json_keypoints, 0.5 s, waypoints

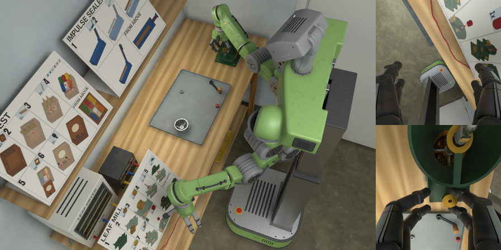R 465 -479 129, 0 -1 -100, -100 5 0, 30, tips 18 -21 146, 18 26 147, -18 26 147, -18 -23 146. L 310 446 150, 0 0 -100, 82 -58 0, 126, tips 18 74 147, 18 -74 147, -18 -74 147, -18 74 147. Base. Camera 39 807 1580, 25 -46 -85, -93 -36 -8
{"right": {"points": [465.6, -478.5, 249.0, 490.2, -480.3, 128.9, 439.8, -477.9, 129.1], "thumb": [18.3, -20.6, 145.7], "index": [18.4, 25.9, 147.3], "middle": [-18.4, 26.3, 147.2], "ring": [-18.4, -23.0, 146.3]}, "left": {"points": [309.5, 445.4, 270.3, 369.3, 403.7, 150.2, 249.8, 487.8, 150.4], "thumb": [18.4, 74.0, 146.6], "index": [18.4, -74.1, 146.5], "middle": [-18.4, -74.1, 146.5], "ring": [-18.4, 74.1, 146.5]}, "base": [0.0, 0.0, 0.000]}

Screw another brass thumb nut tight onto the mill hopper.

{"right": {"points": [450.7, -450.9, 253.3, 475.0, -458.1, 133.6, 427.1, -457.0, 133.4], "thumb": [18.2, -22.0, 146.0], "index": [18.4, 20.5, 145.4], "middle": [-18.4, 23.8, 146.5], "ring": [-18.4, -22.2, 146.5]}, "left": {"points": [309.4, 453.8, 266.8, 369.1, 411.3, 146.9, 249.6, 495.5, 146.7]}}
